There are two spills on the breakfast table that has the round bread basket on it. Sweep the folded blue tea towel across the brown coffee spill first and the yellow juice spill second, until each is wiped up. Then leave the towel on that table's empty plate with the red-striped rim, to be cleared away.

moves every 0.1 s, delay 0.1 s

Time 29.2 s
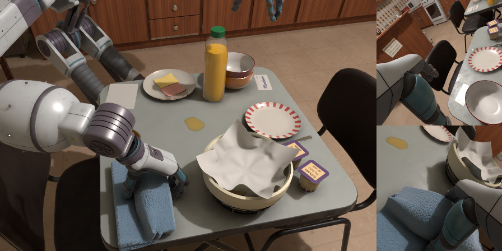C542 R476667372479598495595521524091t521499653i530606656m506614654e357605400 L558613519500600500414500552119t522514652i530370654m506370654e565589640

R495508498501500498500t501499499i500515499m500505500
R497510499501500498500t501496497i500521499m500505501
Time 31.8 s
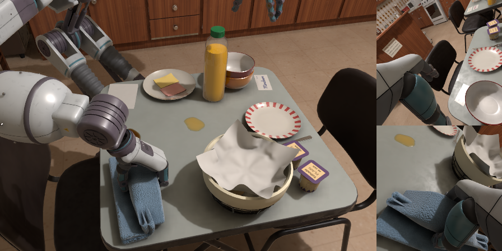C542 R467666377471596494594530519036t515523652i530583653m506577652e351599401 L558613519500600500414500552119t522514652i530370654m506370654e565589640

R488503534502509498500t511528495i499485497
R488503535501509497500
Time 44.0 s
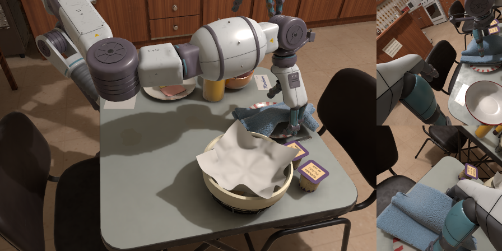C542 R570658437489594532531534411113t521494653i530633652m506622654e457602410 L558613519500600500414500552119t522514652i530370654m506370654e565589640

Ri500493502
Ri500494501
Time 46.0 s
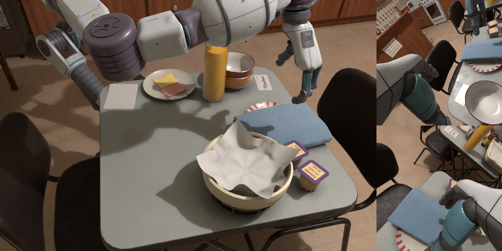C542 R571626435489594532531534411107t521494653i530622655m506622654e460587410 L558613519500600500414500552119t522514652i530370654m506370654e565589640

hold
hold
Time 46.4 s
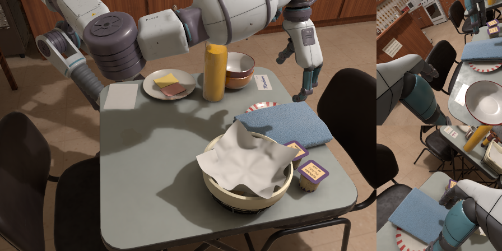C542 R571625435489594532531534411107t521494653i530622655m506622654e460587410 L558613519500600500414500552119t522514652i530370654m506370654e565589640

R513518489
R518524484
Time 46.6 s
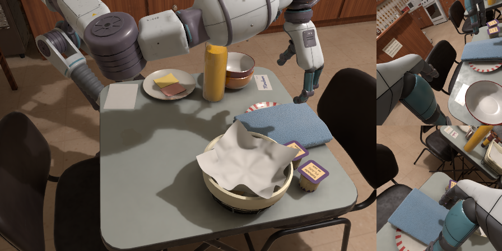C542 R572627434488594532531534411107t521494653i530622655m506622654e461587410 L558613519500600500414500552119t522514652i530370654m506370654e565589640

R521530480501500500500
R523532479502500500500e514510510
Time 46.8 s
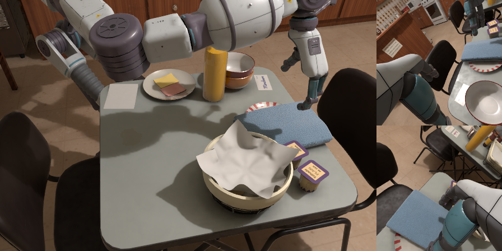C542 R575631431488594533531535411107t521494653i530622655m506622654e463589412 L558613519500600500414500552119t522514652i530370654m506370654e565589640

R522534480e513509510
R520533482
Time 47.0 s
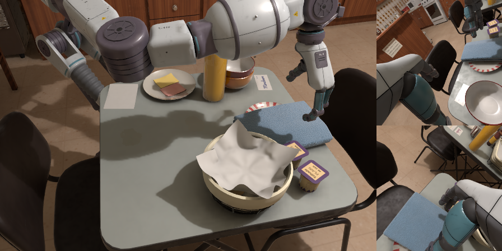C542 R580638427487593534531537412107t521494653i530622655m506622654e466591414 L558613519500600500414500552119t522514652i530370654m506370654e565589640

R514534488500501499500
R509533492
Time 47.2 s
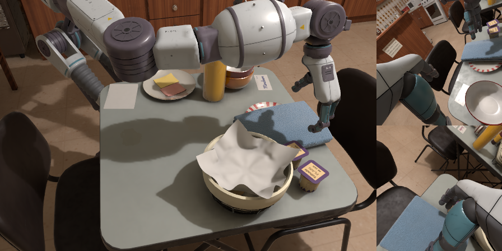C542 R584644424487593535530537412107t521494653i530622655m506622654e468593416 L558613519500600500414500552119t522514652i530370654m506370654e565589640

R504531496500500499500
R501528499
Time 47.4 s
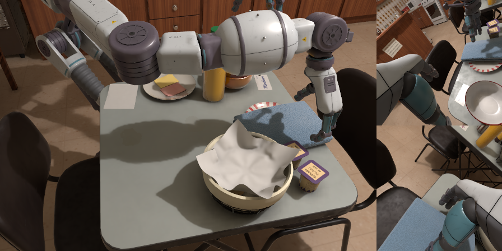C542 R586651422487593535530538412107t521494653i530622655m506622654e470596418 L558613519500600500414500552119t522514652i530370654m506370654e565589640

R497522504
R494515510e495507497
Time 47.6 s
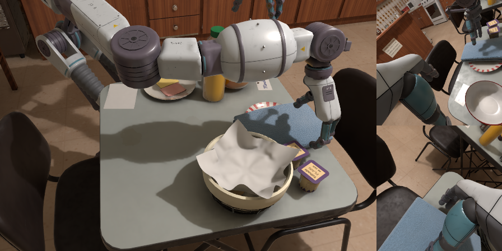C542 R587657421487593535530538413107t521494653i530622655m506622654e470599418 L558613519500600500414500552119t522514652i530370654m506370654e565589640

R492506513e493502495
R492500514
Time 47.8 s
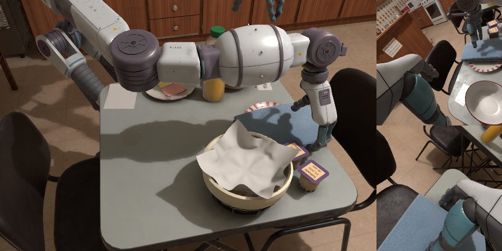C542 R585660423487593535530537412107t521494653i530622655m506622654e469601418 L558613519500600500414500552119t522514652i530370654m506370654e565589640

R492499515
R492499514i500499500
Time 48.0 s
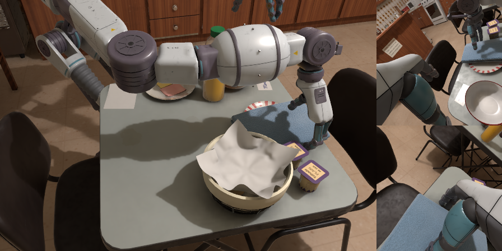C542 R584660426488593535531537412108t521494653i530622654m506622654e467601417 L558613519500600500414500552119t522514652i530370654m506370654e565589640

R492498514m500499500
R491498514
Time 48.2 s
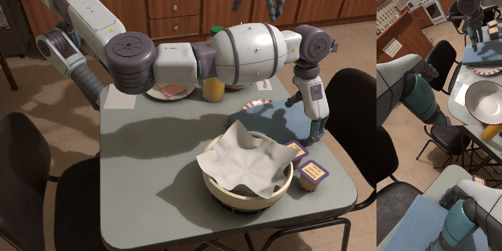C542 R582660429488593535531537412108t521494653i530622654m506622654e466602416 L558613519500600500414500552119t522514652i530370654m506370654e565589640

R492498513
R493499511
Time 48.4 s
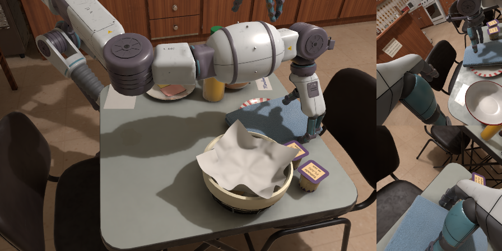C542 R581660432488593535531537412107t521494653i530622654m506622654e465602415 L558613519500600500414500552119t522514652i530370654m506370654e565589640

R496499507m500498500
hold
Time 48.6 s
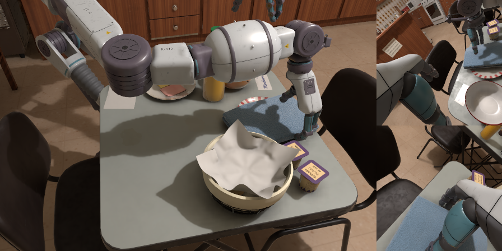C542 R579659434488593535531537412107t521494653i530621654m506622654e464603415 L558613519500600500414500552119t522514652i530370654m506370654e565589640

R500500501
hold
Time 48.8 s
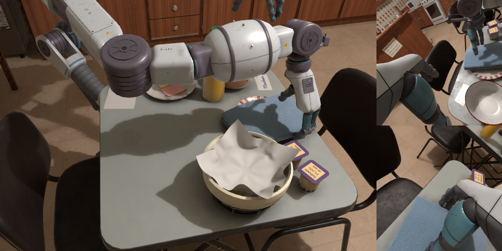C542 R579659434488593535531537412107t521494653i530621654m506622654e464603415 L558613519500600500414500552119t522514652i530370654m506370654e565589640

hold
L500501499500502500500
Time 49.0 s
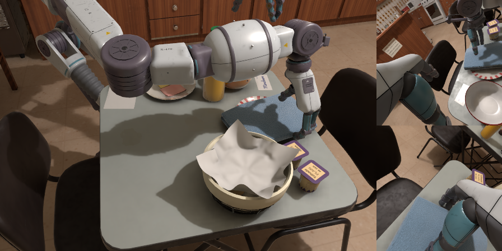C542 R579659435488593535531537412107t521494653i530621654m506622654e464603415 L558613519500600500414500552119t522514652i530370654m506370654e565589640

Rm500498501 L500503497499505500500
L500506495499509501500
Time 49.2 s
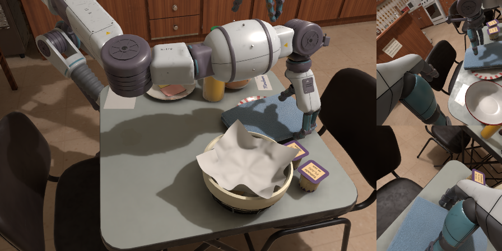C542 R579659435488593535531537412107t521494653i530621654m506622654e464603415 L558613519500600500415500553119t522514652i530370654m506370654e565590640

L500508494499512501500
L500510492498514502500
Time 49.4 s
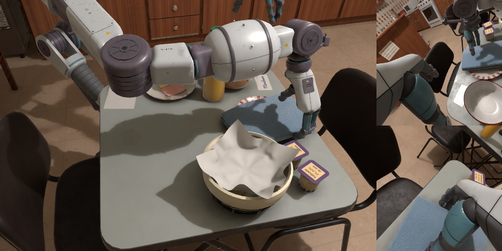C542 R579659435488593535531537412107t521494653i530621654m506622655e464603415 L558615518500600499418500557119t522514652i530370654m506370654e564590641

L501512490497516502500e495506511
L502512489497517503500
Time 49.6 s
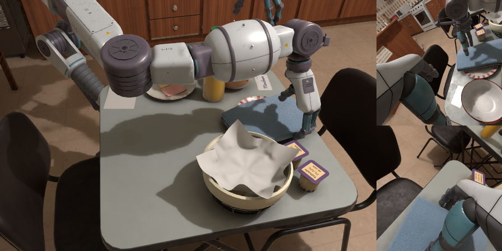C542 R579659435488593535531537412107t521494653i530621654m506622655e464603415 L557616516499600499424500565119t522514652i530370654m506370654e564592643

L501513489498518503500
Rm500498500 L502513488498517503500
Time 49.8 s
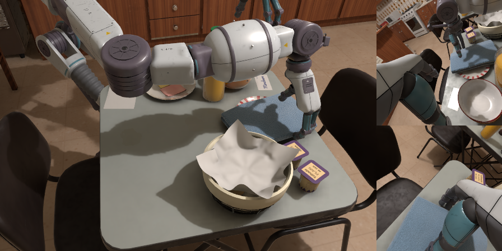C542 R579659435488593535531537412107t521494653i530621654m506622655e464603415 L558619514497600498432499574119t522514652i530370654m506370654e563593645

L503513487498517503500
L504513486498517504500
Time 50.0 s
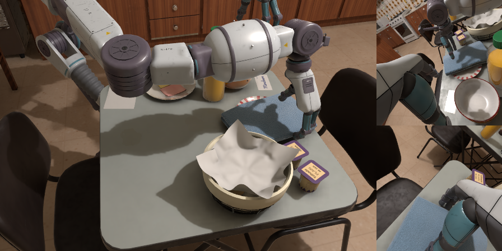C542 R579659435488593535531537412107t521494653i530621654m506622655e464603415 L558622511494600497442499581119t522514652i530370654m506370654e562595645

L504513485498518504500
L504513485498518505500
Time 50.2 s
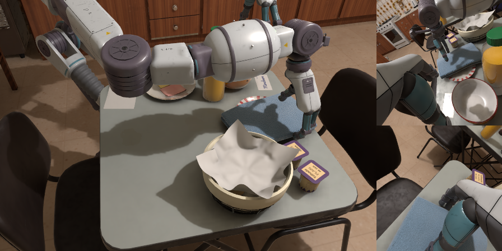C542 R579659435488593535531537412107t521494653i530621654m506622655e464603415 L558624509492600497452498588119t522514652i530370654m506370654e562597645

L504514484498517505500e502508490
L504514485499517505500
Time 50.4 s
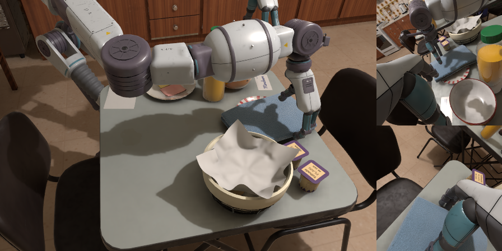C542 R579659435488593535531537412107t521494653i530621654m506622655e464603415 L559627505488599498464498593119t522514652i530370654m506370654e563599643

L503514485499517505500
Rm500498499 L503515486500517505500
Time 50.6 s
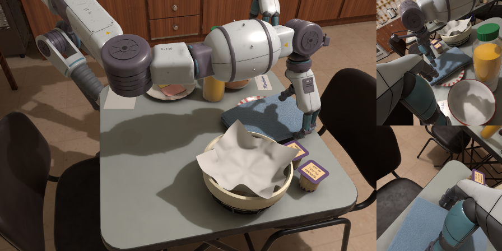C542 R579659435488593535531537412107t521494653i530621654m506621655e464602415 L560629502485599498475498597119t522514652i530370654m506370654e563600640

L503515487500516505500
L501514488501516505500
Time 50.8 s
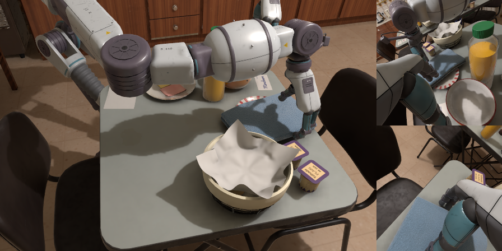C542 R579659435488593535531537412107t521494653i530621654m506621654e464603415 L560632500481598500487497599119t522514652i530370654m506370654e564603636

L500514489502517505500
Rm500500501 L499515490502517504500
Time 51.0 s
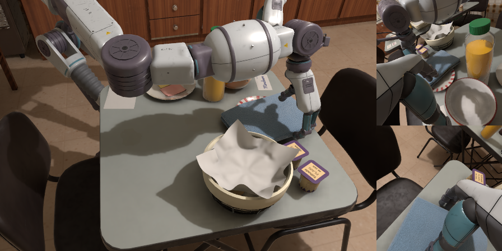C542 R579659435488593535531537412106t521494653i530621654m506620654e464603415 L560635497478597503499497600119t522514652i530370654m506370654e565605632

L499516491502517504500
Rm500500501 L498515491502517504500e504506473
